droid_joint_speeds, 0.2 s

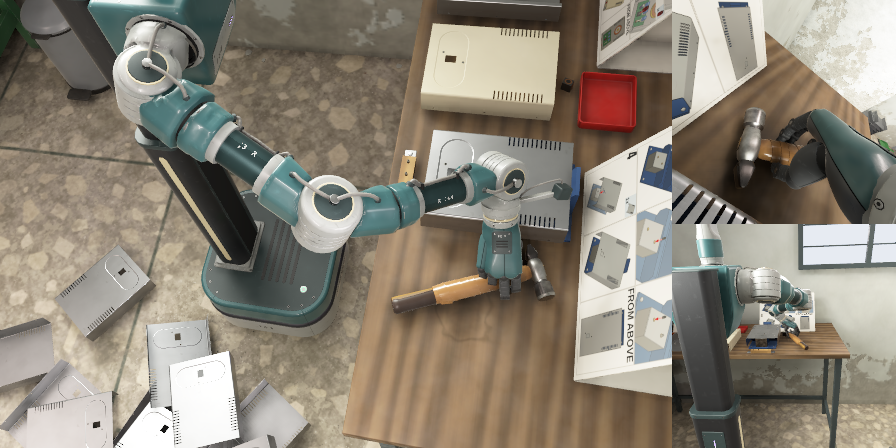R joints 71 26 -93 60 46 -89 128, 658 -234 17, 9 1 -100, 11 -99 0, 26, tips 15 29 124, 24 67 125, 6 73 125, -10 40 66, -21 39 59. Torso joints 772. Base. Camera 580 -734 1244, -19 41 -89, 97 20 -12

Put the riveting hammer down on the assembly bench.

[-0.01, -0.13, 0.08, -0.21, 0.06, -0.15, 0.15, 0.92, 0.012, 0.082, -0.044, -0.008, -0.046, -0.018, -0.002, -0.043, -0.016, 0.000, -0.002, -0.005, 0.002, 0.000, -0.005, 0.000, 0.000, 0.000, 0.00]
